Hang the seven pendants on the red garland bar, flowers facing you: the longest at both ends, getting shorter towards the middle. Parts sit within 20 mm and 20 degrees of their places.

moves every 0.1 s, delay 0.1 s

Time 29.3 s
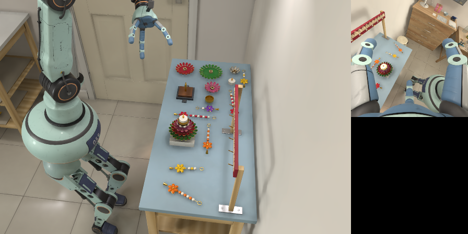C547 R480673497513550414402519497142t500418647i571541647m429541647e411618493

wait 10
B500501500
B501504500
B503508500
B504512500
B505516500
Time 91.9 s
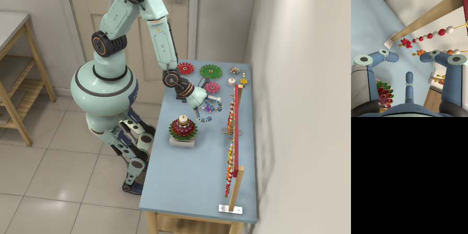C547 R547751492570569482512464408048t500467633i528516633m472516633e474631534

R520504553492486514500
R521505552492486513500
R522505552493486513500
R523507551494486512500
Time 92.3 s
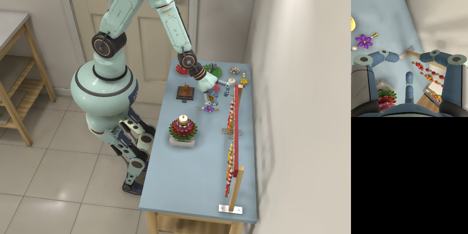C547 R557754518556582486542458420048t500467633i528516633m472516633e477630545

R523508550494486512500
R524510552494486512500
R524511551495486512500
R525513552496486512500
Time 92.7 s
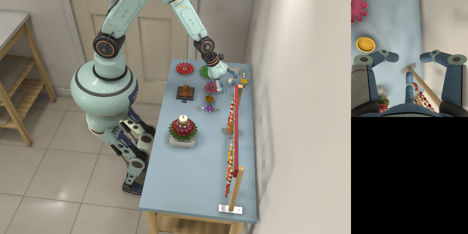C547 R567757537544589488562460433048t500467633i528516633m472516633e486634553

R526514550496486512500
R526515548497486511500
R526516547498486511500
R526518545498486511500
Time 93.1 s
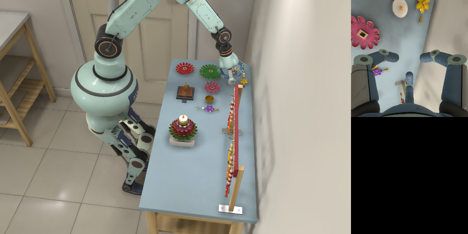C547 R578763558529595491581470450048t500467633i528516633m472516633e498645562

R526521544499486511500
R525523542500486510500
R523522537501487508500
R517518528501490506500
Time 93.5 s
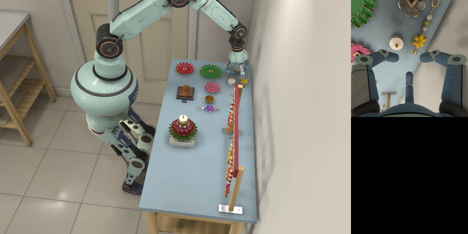C547 R590774579513599494595486472048t500467633i528516633m472516633e511663571

R511512517501493503500
R506505508501496501500
hold
hold
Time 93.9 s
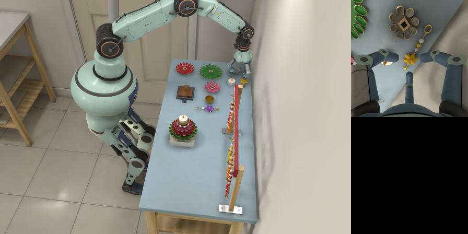C547 R593777584510599496597489478048t500467633i528516633m472516633e514669573

hold
R502506498
R505512496500500499500
R506518494501499498500
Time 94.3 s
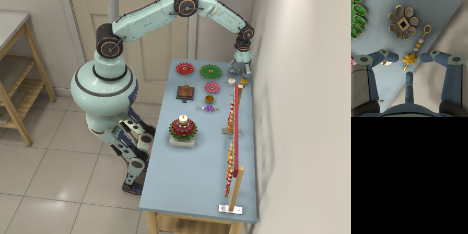C547 R594780583511599496597489478048t500467633i528516633m472516633e515671573

R507520494
R505518495
R503514496
R501511499501500501500
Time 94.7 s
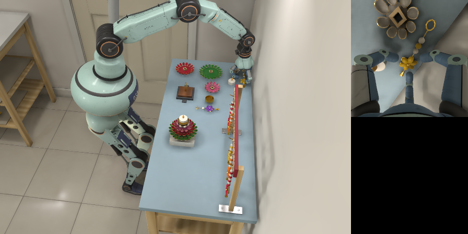C547 R596787581512599497597488479048t500467633i528515633m472516633e517677572

R500508501501500504500i500501500
R498505504501499506500
R497506506502499508500m500500501
R497505506502500507500i500502500
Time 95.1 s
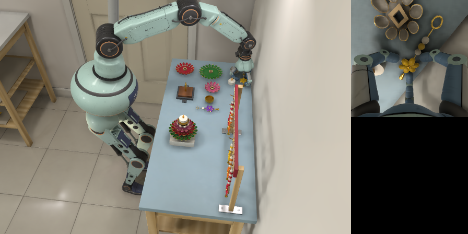C547 R595789582506600499598494480048t500469632i528516633m472516633e519682572

R497504504501500504500t500498502
R498505503t500504500i495498500m505497500
Rt500504500i496497500
R499505501500500501500
